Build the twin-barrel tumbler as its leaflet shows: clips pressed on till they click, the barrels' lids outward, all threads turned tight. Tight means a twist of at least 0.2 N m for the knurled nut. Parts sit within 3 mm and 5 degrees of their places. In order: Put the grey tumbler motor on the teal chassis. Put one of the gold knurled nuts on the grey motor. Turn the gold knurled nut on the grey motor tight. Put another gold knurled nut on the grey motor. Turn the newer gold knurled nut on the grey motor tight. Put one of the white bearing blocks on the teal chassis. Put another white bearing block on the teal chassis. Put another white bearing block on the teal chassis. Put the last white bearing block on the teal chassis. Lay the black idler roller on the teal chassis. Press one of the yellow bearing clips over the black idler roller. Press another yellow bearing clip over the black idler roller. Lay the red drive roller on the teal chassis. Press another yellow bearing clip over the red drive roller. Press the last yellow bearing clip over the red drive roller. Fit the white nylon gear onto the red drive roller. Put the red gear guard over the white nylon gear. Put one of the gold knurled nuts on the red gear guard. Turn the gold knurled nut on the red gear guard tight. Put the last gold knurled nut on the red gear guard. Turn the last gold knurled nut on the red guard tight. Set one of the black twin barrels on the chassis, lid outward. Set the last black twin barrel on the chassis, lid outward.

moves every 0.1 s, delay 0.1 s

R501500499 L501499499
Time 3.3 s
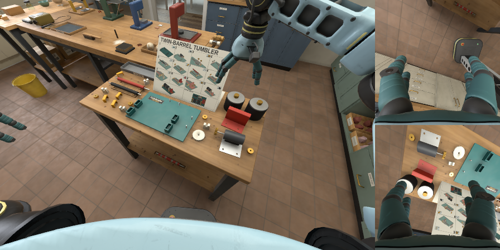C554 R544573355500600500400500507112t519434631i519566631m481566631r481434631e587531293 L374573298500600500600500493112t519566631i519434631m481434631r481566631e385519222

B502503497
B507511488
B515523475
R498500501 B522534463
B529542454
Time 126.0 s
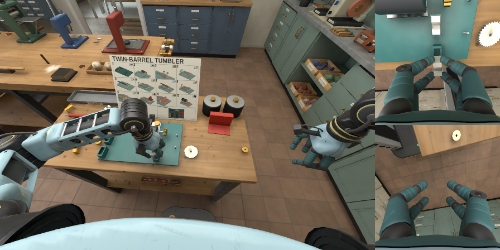C554 R591602295500600500528500596035t519474631i519526631m481526631r481474631e628550228 L467622306500600501599500487008t519512630i519487630m481488631r481514631e395579283

L504505505494499513500t499490496i501518491m501518491r501479489e526494527
L505506507492499517500e531489533
L505506507492499517500e530487531
L503505506494499514500e526486525
L502505503497499509500e516488516
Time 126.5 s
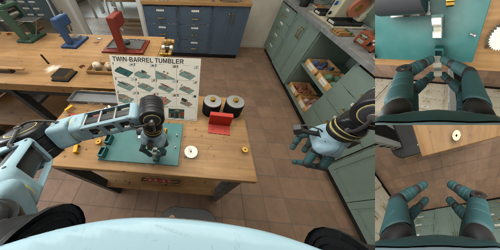C554 R591602295500600500528500596035t519474631i519526631m481526631r481474631e628550228 L468624308482598492598517487009t518512630i519487630m481488631r481513631e404577293

L500506501e507491509
L500506500500500501500e502492505
L499505500e500493503
L500503500e500492503
L501502501500500499500e500494502
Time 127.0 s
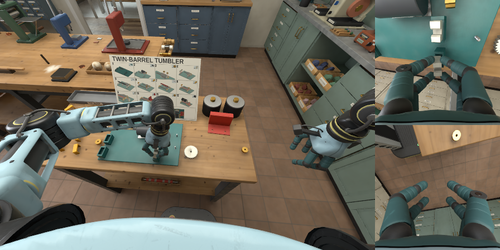C554 R591602295500600500528500596035t519474631i519526631m481526631r481474631e628550228 L469627310475596489596524488009t518512630i519487630m481488631r481513631e408573297

L500501501501500497500e496496499
L499501500502501493500e489497494
L496502498504501489500
L494503497506501485500
L492504497507501484500
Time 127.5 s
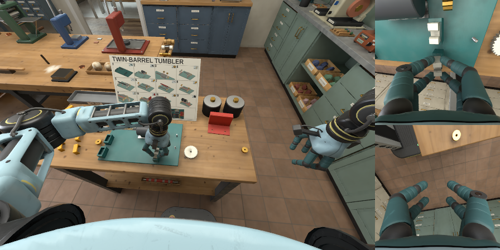C554 R591602295500600500528500596035t519474631i519526631m481526631r481474631e628550228 L469628310480598491597518487009t518512630i519487630m481488631r481513631e405571296

L492505497507501484500
L494507497505500488500
L496510498
hold
L499505499
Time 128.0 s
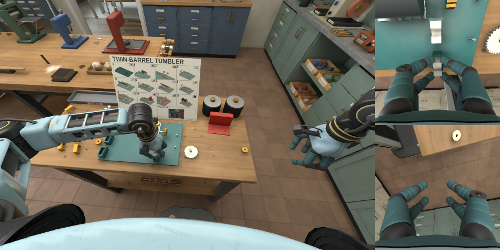C554 R591602295500600500528500596035t519474631i519526631m481526631r481474631e628550228 L467630309500600499599500487009t518512630i519487630m481488631r481513631e394570287

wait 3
Lt500495498i501510496m501509496r501489495
Lt500499500i500501500m500499500r500501500
Lt500502500i500498500m500498500r500502500
Lt500503500i500496500m500497500r500503500
hold
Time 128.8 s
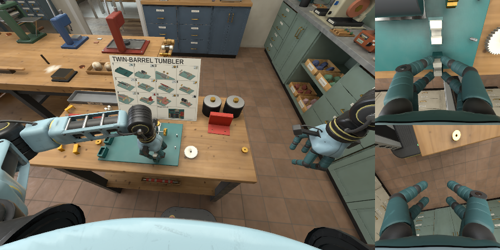C554 R591602295500600500528500596035t519474631i519526631m481526631r481474631e628550228 L467631309500600499599500487011t518514631i519486631m481486631r481515631e394571287

Lt500502500m500498500
Li500499500
Lm500498500
L499495499t500501500
L499487499m500498500
L499479499t500501500i500499500
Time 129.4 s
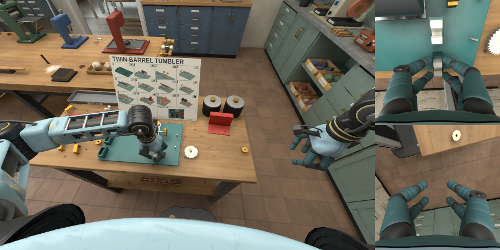C554 R591602295500600500528500596035t519474631i519526631m481526631r481474631e628550228 L467631309500600499599500487017t518517631i519483631m481483631r481517631e394571286

L500475499
L500478499r500501500
hold
hold
hold
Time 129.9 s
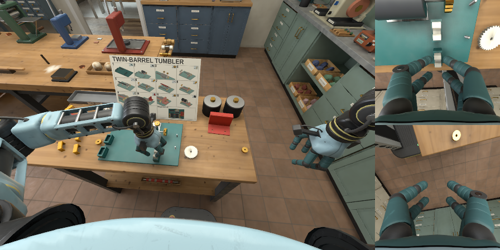C554 R591602295500600500528500596035t519474631i519526631m481526631r481474631e628550228 L467623309500600499599500487019t518517631i519482631m481482631r481518631e394568287

hold
L492497501t500501500
L483494503501498500500t500502500i500498500m500499500r500501500
L468490507502496501500
L455488510503495501500t500502500m500498500r500502500
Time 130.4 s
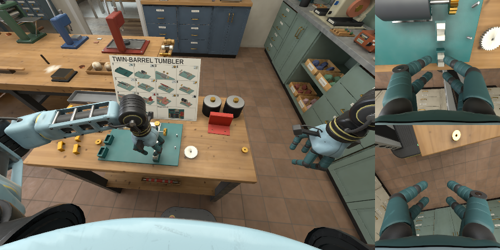C554 R591602295500600500528500596035t519474631i519526631m481526631r481474631e628550228 L464622310500600500599500488021t518519631i519481631m481482631r481519631e392567286

L443488513503494501500
L437491514503494501500t500502500i500498500m500498500r500502500
L434494515503494501500
L433497515503494501500i500498500m500498500r500502500
L433498515503494501500t500501500
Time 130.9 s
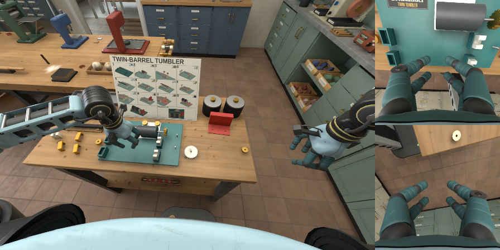C554 R591602295500600500528500596035t519474631i519526631m481526631r481474631e629550228 L440618316499600504600501497026t518521631i519479631m481479631r481521631e380559270

L432499515503494501500t500501500i500498500m500498500r500502500
L432500515502495501500r500501500
L432500515503495501500t500502500m500498500r500502500
L433499515503495501500i500499500r500501500
L433499515503494501500t500502500i500498500m500498500r500502500
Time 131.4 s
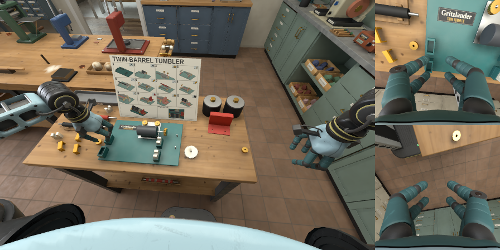C554 R591602295500600500528500596035t519474631i519526631m481526631r481474631e629550228 L412618323499600507600501505030t518523631i519477631m481477631r481523631e375552254

L433499515503494501500
L434500515503494501500t500502500i500498500m500498500r500502500
L434499515504494501500t500501500m500499500
L434500515504494501500t500502500i500498500m500498500r500502500
L433499515504494501500t500501500i500499500m500499500r500501500
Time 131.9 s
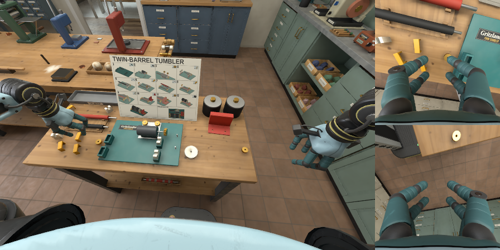C554 R591602295500600500528500596035t519474631i519526631m481526631r481474631e629550228 L383618330498599511599501513034t518525631i519475631m481475631r481525631e374549249

L433500515503494501500t500502500i500498500m500498500r500502500
L434501516503494501500
L435504516503494501500i500498500m500498500r500502500
L439508515504494501500t500501500
L444511513504494501500
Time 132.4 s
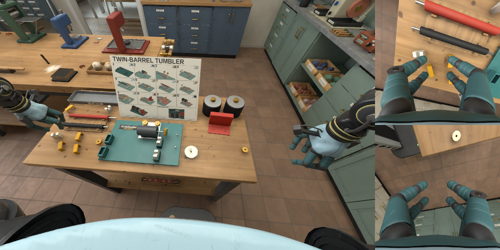C554 R591602295500600500528500596035t519474631i519526631m481526631r481474631e629550228 L355619336497599514598500522039t518527631i519473631m481473631r481527631e375552254

L460515509
L476516505
L490512502
hold
L501502500500499501500
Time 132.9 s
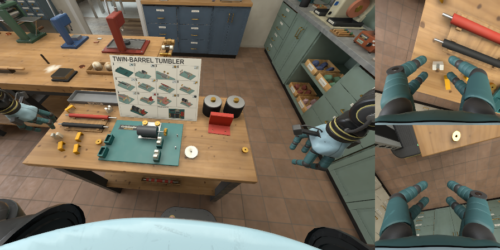C554 R591602295500600500528500596035t519474631i519526631m481526631r481474631e629550228 L341624339496598517596499526040t518528631i519472631m481472631r481528631e377557262

hold
hold
hold
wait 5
L502499499
hold
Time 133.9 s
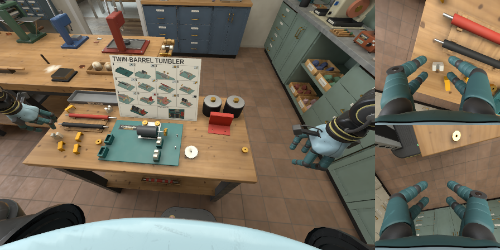C554 R591602295500600500528500596035t519474631i519526631m481526631r481474631e629550228 L341625340495598517596500527040t518528631i519472631m481472631r481528631e377557263

hold
hold
L501506499
L502513499501501500500
L502521499
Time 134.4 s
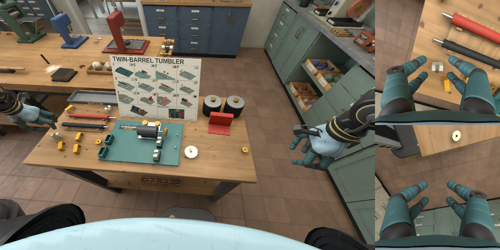C554 R591602295500600500528500596035t519474631i519526631m481526631r481474631e629550228 L341626340495598517596500527040t518528631i519472631m481472631r481528631e377557263

L502524499
L501524499500501500500
L501520499
L501513499
hold
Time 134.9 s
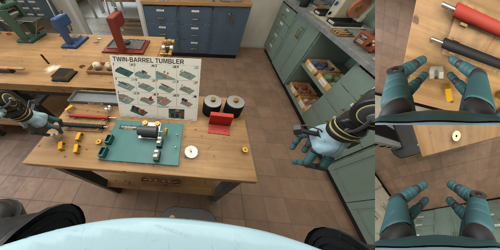C554 R591602295500600500528500596035t519474631i519526631m481526631r481474631e629550228 L342635340496598517597500526040t518528631i519472631m481472631r481528631e379560265

hold
hold
Lt500495500i500505500m500505500r500495500
hold
Lm500505500r500495500
Lt500495500i500505500m500505500r500495500
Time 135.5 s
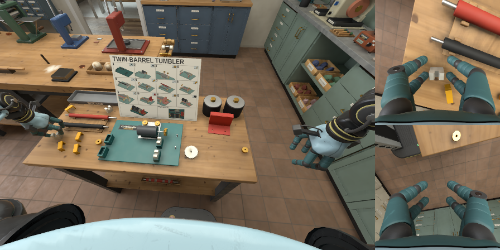C554 R591602295500600500528500596035t519474631i519526631m481526631r481474631e629550228 L342636340496598517597500526033t518524631i519475631m481475631r481525631e379561265

Li500505500m500505500r500495500
Lt500496500m500501500r500499500
Lt500496500i500505500
L500500499t500496500i500505500r500500499
Lt500496500
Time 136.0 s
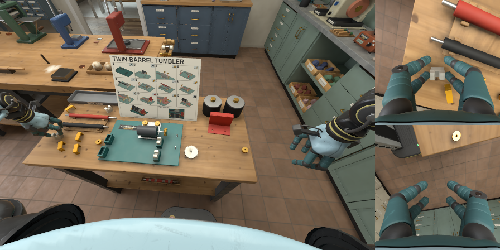C554 R591602295500600500528500596035t519474631i519526631m481526631r481474631e629550228 L342636340496598517597500526021t518518631i519481631m481477632r481523632e379561265

Lt500496500i500505500
Lt500496500i500504500
Lt500496500i500504500r500499500
Lt500496500i500505500r500500501
Lt500496500r500500501
